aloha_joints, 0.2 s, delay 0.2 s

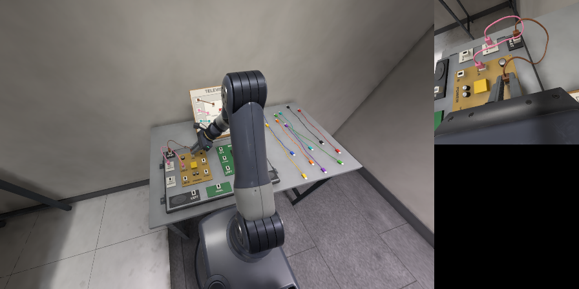R joints 3 48 92 55 59 -131, 502 138 91, -1 71 -71, 100 0 -1, 15. Torso joints 502. Base. Head -15 51. Camera 15 134 722, 61 -16 -78, -26 -97 0
[0.046, 0.830, 1.608, 0.968, 1.031, -2.280, 0.13, 0.502, 0.000, 0.000, 0.000, -0.262, 0.889]

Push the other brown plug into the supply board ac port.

[0.048, 0.857, 1.604, 0.979, 1.018, -2.302, 0.00, 0.502, 0.000, 0.000, 0.000, -0.261, 0.888]
